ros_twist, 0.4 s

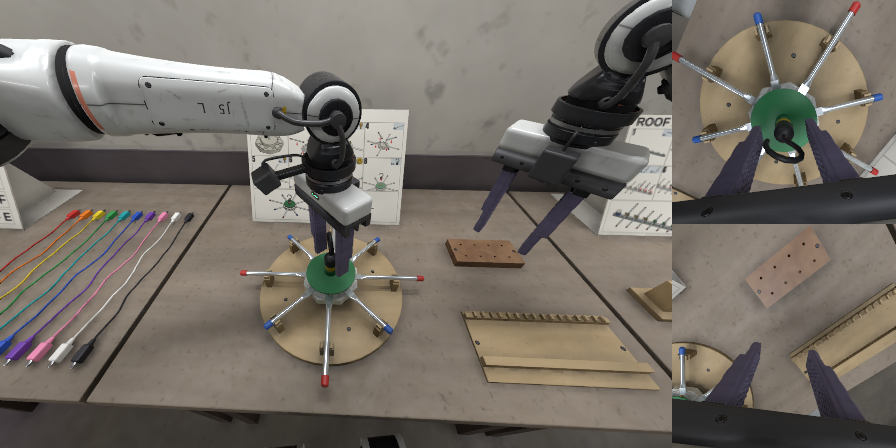R 394 -308 952, 0 0 -100, -78 -62 0, 60. L 418 -17 888, 0 0 -100, 84 55 0, 56. Base. Camera 153 -6 1222, 73 -6 -68, -8 -100 0

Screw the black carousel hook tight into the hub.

right_twist: {linear: {x: 0.000, y: 0.000, z: 0.000}, angular: {x: 0.00, y: 0.00, z: 0.00}}
right_gripper: {position: 0.060}
left_twist: {linear: {x: 0.000, y: 0.000, z: -0.001}, angular: {x: 0.00, y: -0.01, z: 1.89}}
left_gripper: {position: 0.056}
cmd_vel: {linear: {x: 0.000, y: 0.000}, angular: {z: 0.000}}
